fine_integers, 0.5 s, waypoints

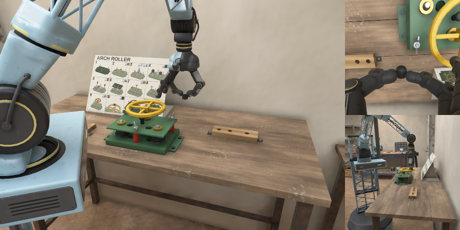R 546 376 174, 2 0 -100, -76 65 -1, 15, tips 0 -22 159, 30 101 173, 0 16 161, -30 103 173. Base. Camera 244 -537 510, 24 88 -40, 96 -27 -1
54576,37637,17363,-13115,28384,-138,1485,0,-2214,15868,3034,10123,17319,0,1601,16074,-3034,10264,17278,0,0,0

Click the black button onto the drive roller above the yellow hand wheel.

41747,39997,17971,-13265,28404,-82,29,0,-663,14971,3034,9623,17516,0,-750,14575,-3034,9686,17551,0,0,0
